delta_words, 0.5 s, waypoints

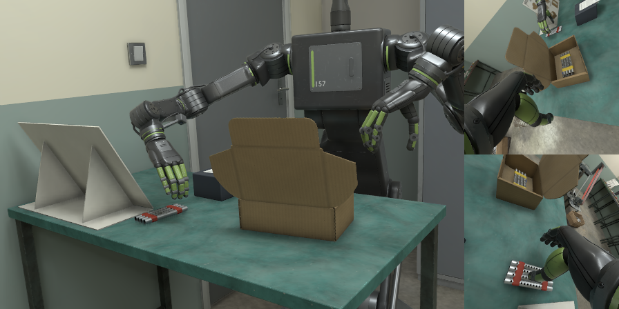R -174 321 1211, 2 100 6, 56 4 -83, 77, tips 15 1 124, 21 93 126, 4 93 125, -13 94 122, -28 95 107. L 319 187 950, 0 100 0, 99 0 -15, 60, tips 15 -9 124, 21 -84 125, 4 -84 125, -12 -85 122, -28 -87 110. Base. Camera 399, -1 19 98, 100 6 0

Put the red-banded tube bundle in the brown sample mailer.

R left 38 down 5 away 14 tipnear 3 ccw 8 open 1t500500500i500499500m500500500r500500500l500500500 L right 0 tipaway 0 open 1t500500500i500501500m500500500r500500500l500500500
